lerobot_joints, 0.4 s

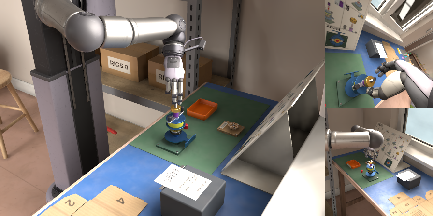R joints 90 31 79 114 62 109 -40, 446 -73 159, 0 0 -100, 52 -85 0, 38, tips 13 14 105, 20 65 105, 5 65 105, -8 34 56. Torso joints 742. Base. Camera 931 -831 652, -50 70 -51, 82 57 -1
{"j1.pos": 90.1, "j2.pos": 30.9, "j3.pos": 78.9, "j4.pos": 114.4, "j5.pos": 62.3, "j6.pos": 109.3, "j7.pos": -39.7, "grip.pos": 47, "thumb_x.pos": 12.6, "thumb_y.pos": 13.9, "thumb_z.pos": 104.5, "index_x.pos": 19.7, "index_y.pos": 64.5, "index_z.pos": 105.3, "middle_x.pos": 5.3, "middle_y.pos": 64.5, "middle_z.pos": 104.7, "ring_x.pos": -8.3, "ring_y.pos": 33.9, "ring_z.pos": 55.6, "t1.pos": 742.4, "forward.pos": 0.0, "left.pos": 0.0, "turn_left.pos": 0.0}

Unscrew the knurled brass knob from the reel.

{"j1.pos": 87.3, "j2.pos": 30.7, "j3.pos": 76.8, "j4.pos": 111.6, "j5.pos": 61.0, "j6.pos": 107.9, "j7.pos": -35.9, "grip.pos": 34, "thumb_x.pos": 12.6, "thumb_y.pos": 19.9, "thumb_z.pos": 104.5, "index_x.pos": 19.7, "index_y.pos": 59.5, "index_z.pos": 105.3, "middle_x.pos": 5.3, "middle_y.pos": 60.6, "middle_z.pos": 105.7, "ring_x.pos": -8.3, "ring_y.pos": 34.1, "ring_z.pos": 55.3, "t1.pos": 742.4, "forward.pos": 0.0, "left.pos": 0.0, "turn_left.pos": 0.0}
